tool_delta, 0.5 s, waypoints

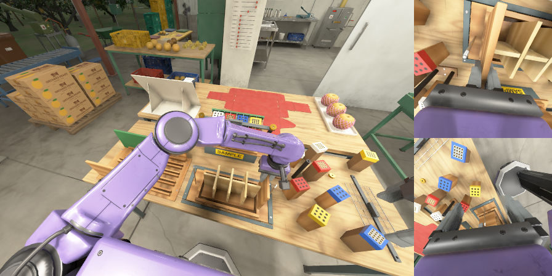R 427 355 87, -1 100 0, -55 0 -84, 94. L 242 537 272, -1 100 1, -96 -1 27, 14. Base. Head 13 47. Camera 677, 0 73 69, 100 0 0

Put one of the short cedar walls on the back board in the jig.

R500500500 L500497525488500499487 B500500500
